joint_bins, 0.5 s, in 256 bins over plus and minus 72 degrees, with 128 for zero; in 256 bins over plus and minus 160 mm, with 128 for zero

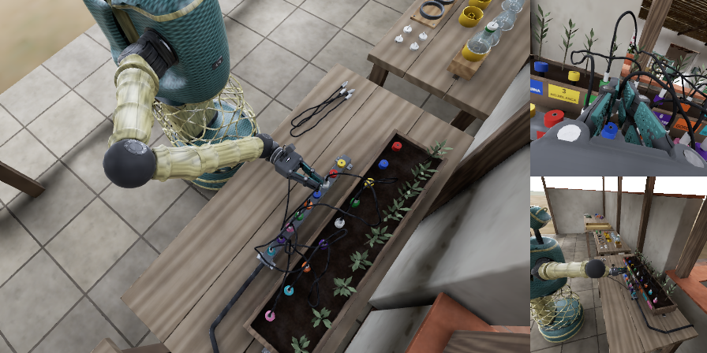R joints 119 40 35 128 -9 84 131, 785 -205 123, 100 -6 1, -6 -100 0, 11. Torso joints 511. Camera 931 -605 1100, -28 30 -91, 81 59 -5

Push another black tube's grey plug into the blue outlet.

125 128 127 127 125 129 129 0 128
